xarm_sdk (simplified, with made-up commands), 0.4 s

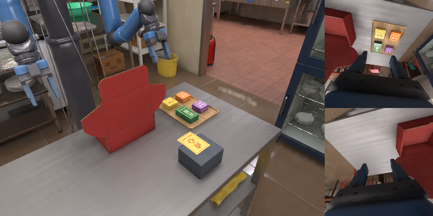R 453 -259 247, 41 0 -91, 0 100 1, 65. L 455 252 249, 41 1 -91, 0 100 1, 65. Base. Camera 1198 -337 635, -64 50 -58, 63 77 -3
right.set_servo_cartesian([452.7, -258.6, 247.2, 179.6, 24.0, 179.6])
right.set_gripper_position(588)
left.set_servo_cartesian([454.6, 252.1, 249.2, 179.6, 24.1, 179.8])
left.set_gripper_position(588)
base.move(0.0, 0.0, 0.0)

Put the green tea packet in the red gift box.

right.set_servo_cartesian([453.3, -255.7, 247.7, 179.8, 23.9, 179.6])
left.set_servo_cartesian([455.1, 254.9, 248.2, 179.8, 24.1, 179.9])
base.move(-1.8, -24.8, 0.6)
